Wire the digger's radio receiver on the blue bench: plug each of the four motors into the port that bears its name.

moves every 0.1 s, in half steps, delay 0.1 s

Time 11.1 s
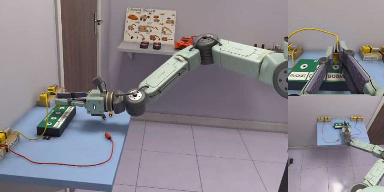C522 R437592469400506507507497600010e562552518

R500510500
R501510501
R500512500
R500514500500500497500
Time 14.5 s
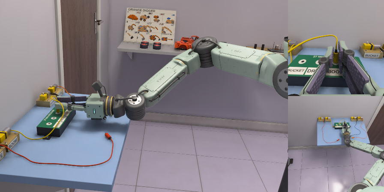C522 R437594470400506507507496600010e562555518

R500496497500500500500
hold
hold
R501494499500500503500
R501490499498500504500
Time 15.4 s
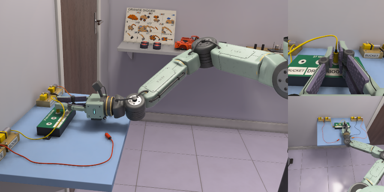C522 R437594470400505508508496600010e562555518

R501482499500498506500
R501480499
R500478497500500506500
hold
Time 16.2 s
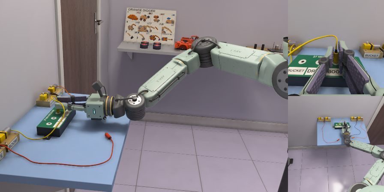C522 R437594470400506508508496600010e561554518

R501520499499494496500
R501524499500490494500
R501526499500486494500
R500526500502482493500
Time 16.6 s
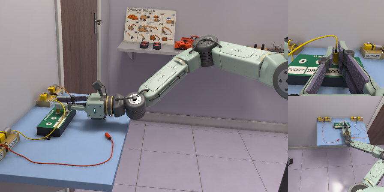C522 R437594470400506503503496600010e563554519

R500526500500484492500
R499526499499496490500
R500526497496508490500
R500526497496516493500
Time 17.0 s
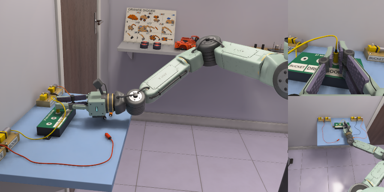C522 R437594470400507498498496600010e564553520

R500526497495518494500
R502526496496518496500
R502526496497516497500
R502526496499514496500
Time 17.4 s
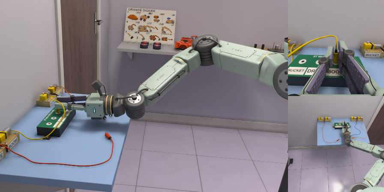C522 R437595470401506510510497599010e560554517

R500526497500508494500
R500526497499500493500
R500526500499492493500
R500526500499488493500
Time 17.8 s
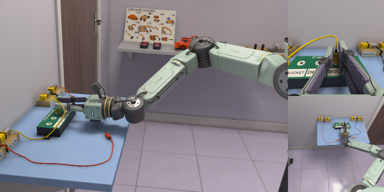C522 R437595470401506514514496599010e559554517

R500526500499488493500
hold
hold
hold
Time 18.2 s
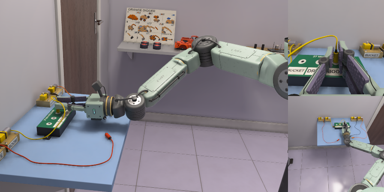C522 R437595470400506508508496600010e561554518

R499526499499498490500
R499524499498498489500
hold
R500526497497500491500
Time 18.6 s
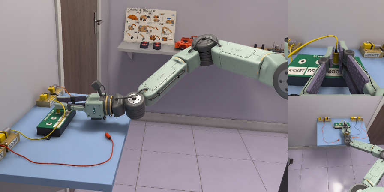C522 R437595470401508508507496600010e561552518

hold
hold
R501528499499490496500
R500528500499480496500
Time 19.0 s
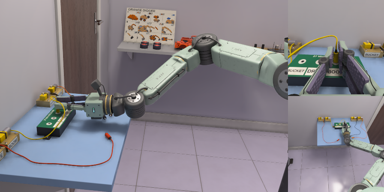C522 R437595470401509507507496600010e562553518

R501530501499474496500
R501530501499472496500
R501528501499474496500
R500528500499482493500
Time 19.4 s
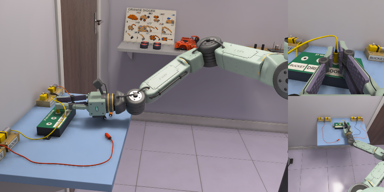C522 R437595470401506488488496599010e569558523

R500528497500496492500
R502528496502512493500
R500528494500522494500e464470479
R500526494497528494500e457476474
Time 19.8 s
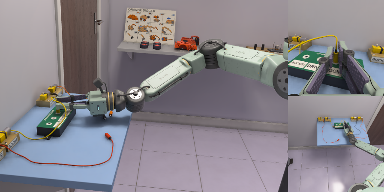C522 R437595470401506490490496599010e566555521

R500526494497530494500e457490472
R500526494499532493500e459504470
R500526494499532493500
R500526494496532493500
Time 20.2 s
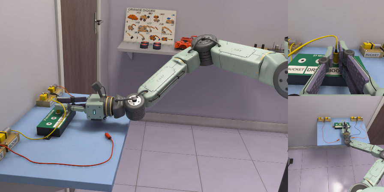C522 R437595469401507514514495599010e557554515

R499526496495528494500
R500526497497520494500
R500526497497504494500
R501526499497490494500
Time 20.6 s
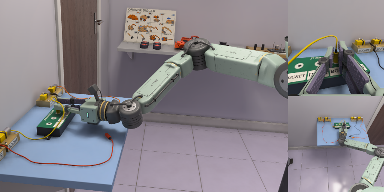C522 R437595469405506531531496595010e552556511

R501526501497478494500
R501526501499474493500
R501526501499472493500
R501526501499476493500
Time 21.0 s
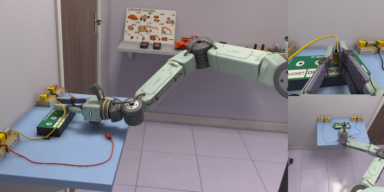C522 R437595469402506516516496599010e559554516

R501526499499486493500
R501526499
hold
hold
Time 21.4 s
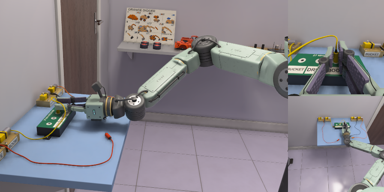C522 R437595470401506508508496600010e561554518

R501516499499498496500
R501508499499498499500
R500502497500500500500
R500500497500500500500
R500498497
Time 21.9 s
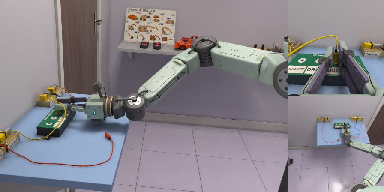C522 R437595470400506508508496600010e561554518

hold
hold
R501500499499500501514
hold
hold
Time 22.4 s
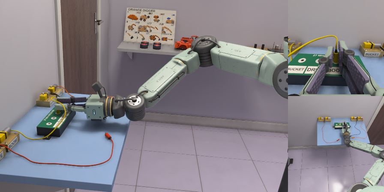C522 R437595469400506508507497600018e561554518

hold
hold
hold
hold
hold
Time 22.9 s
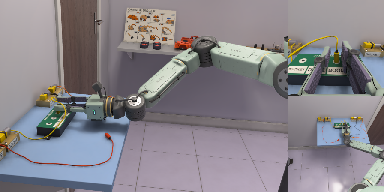C522 R437595469400506508507497600024e561554518

hold
hold
R500502503
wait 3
R517500498
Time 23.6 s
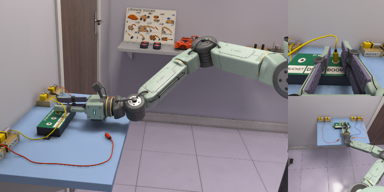C522 R437596470400506508508497600024e561554518

R537496496500498500500
R558476495500494500500
R568456491499488501500e557460535
R566446485496470504500e575460540
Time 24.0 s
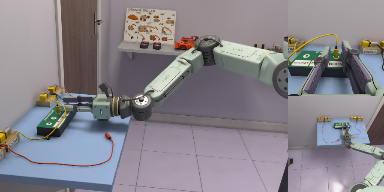C522 R447592469400506505505497600024e569550523

R556446481494452503500e597478546
R550452481497444497500e602492542
R547460480503446494500e591502533
R540470479512450489500e570514522
